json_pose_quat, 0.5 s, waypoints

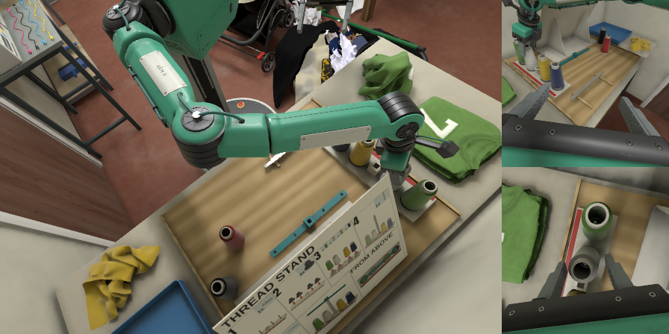R 799 -214 120, 33 4 -94, 3 -100 -3, 60. L 472 40 253, 22 -88 -41, -98 -21 -7, 110. Camera 704 -587 769, -35 30 -89, 86 49 -17
{"right": {"position": [0.799, -0.214, 0.120], "rotation": [0.016, -0.986, -0.014, -0.165], "gripper": 0.060}, "left": {"position": [0.472, 0.040, 0.253], "rotation": [0.319, 0.643, -0.541, 0.439], "gripper": 0.110}}

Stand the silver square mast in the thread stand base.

{"right": {"position": [0.746, -0.212, 0.201], "rotation": [-0.001, -0.986, 0.145, -0.086]}, "left": {"position": [0.471, 0.041, 0.253], "rotation": [0.318, 0.642, -0.541, 0.440]}}
